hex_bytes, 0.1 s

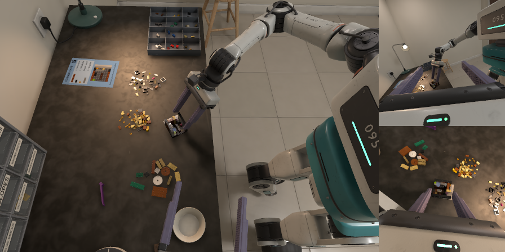R 2 732 423, -44 86 -25, -48 0 87, 68. L 64 498 99, 19 7 98, 97 11 -20, 128. Camera 1543, 4 88 47, 100 -4 0

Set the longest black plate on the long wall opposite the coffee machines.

8047FC7F88008008006D7800800800800800800000
